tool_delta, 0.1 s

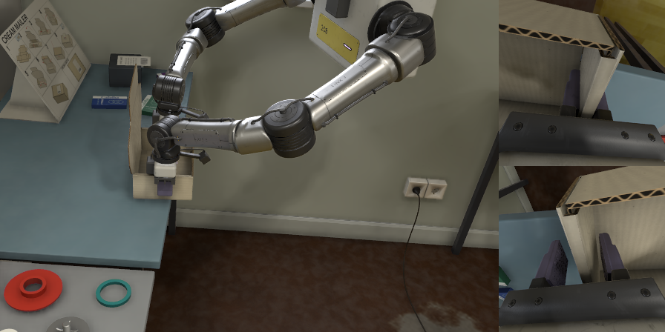R -150 927 1455, -1 100 9, 7 9 -99, 44. L -133 931 1215, 0 100 0, 7 0 -100, 9. Base. Camera 965, 5 57 82, 100 -10 0

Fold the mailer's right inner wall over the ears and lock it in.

R500500499 L500500499500500500499 B500500500
